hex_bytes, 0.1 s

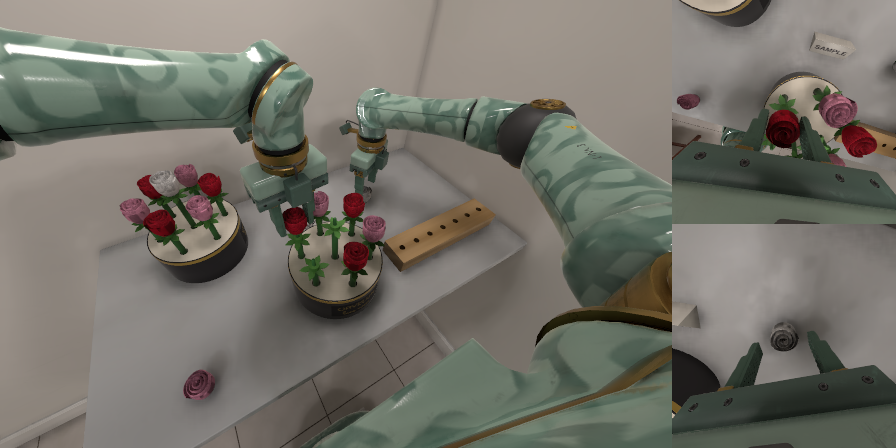R 82 450 532, 0 100 1, 55 -1 84, 64. L -70 319 280, 0 100 -1, 83 1 56, 42. Base. Camera 507, 0 76 65, 100 0 0

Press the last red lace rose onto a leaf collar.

80280587C8008008006B27FD803845800800800A6E800800800
